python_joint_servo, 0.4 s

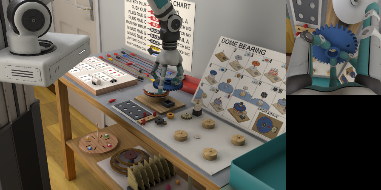R joints -43 41 106 -1 34 34, 437 355 125, 0 -1 -100, 98 18 0, 31, tips 0 -25 132, 99 -32 141, 13 18 133, -14 19 133, -93 -30 144. Torso joints 815. Base. Camera 686 -938 682, -24 87 -42, 96 27 0
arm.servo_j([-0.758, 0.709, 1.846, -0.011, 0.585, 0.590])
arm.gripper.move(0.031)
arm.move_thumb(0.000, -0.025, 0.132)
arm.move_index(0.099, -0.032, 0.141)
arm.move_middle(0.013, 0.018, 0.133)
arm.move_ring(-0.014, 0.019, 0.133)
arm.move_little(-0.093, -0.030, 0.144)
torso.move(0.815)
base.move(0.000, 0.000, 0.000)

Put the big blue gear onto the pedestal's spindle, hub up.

arm.servo_j([-0.939, 0.722, 1.782, -0.006, 0.632, 0.828])
arm.gripper.move(0.016)
arm.move_thumb(0.000, -0.010, 0.122)
arm.move_index(0.100, -0.033, 0.140)
arm.move_middle(0.004, 0.005, 0.123)
arm.move_ring(-0.004, 0.006, 0.123)
